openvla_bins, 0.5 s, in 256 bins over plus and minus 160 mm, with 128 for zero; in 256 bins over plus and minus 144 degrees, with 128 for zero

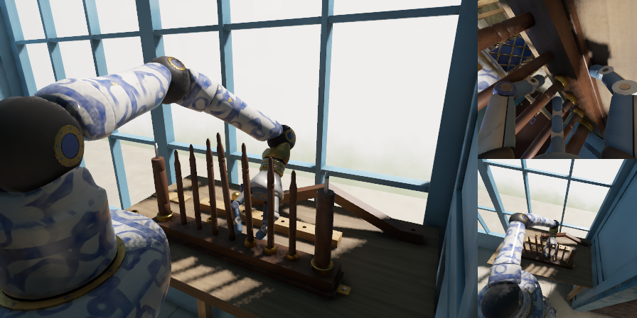R 31 167 737, -31 87 -38, 94 35 3, 64, tips 0 -31 147, 55 31 147, -22 13 146. Base. Camera 473, -4 -94 -34

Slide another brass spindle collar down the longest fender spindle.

128 128 128 128 128 128 105 128 131 128 128 128 128 128 128 128 128 128 128
